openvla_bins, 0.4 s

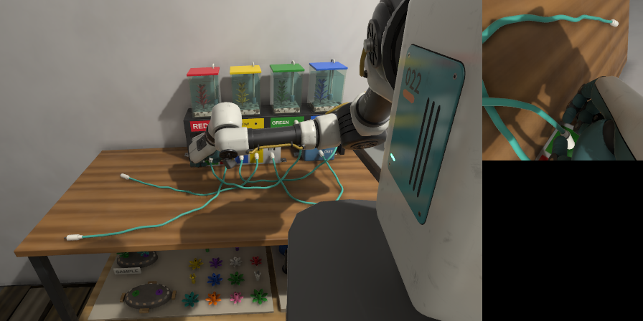R -93 9 907, 20 34 92, -96 27 11, 8, tips 17 31 106, 18 63 108, 7 43 74, -10 40 66, -21 39 60. Base. Camera 466, -4 -88 -48

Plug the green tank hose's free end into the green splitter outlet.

128 127 130 128 129 128 2 128 131 128 129 123 128 128 128 128 128 128 128 128 128 128 128 128 128
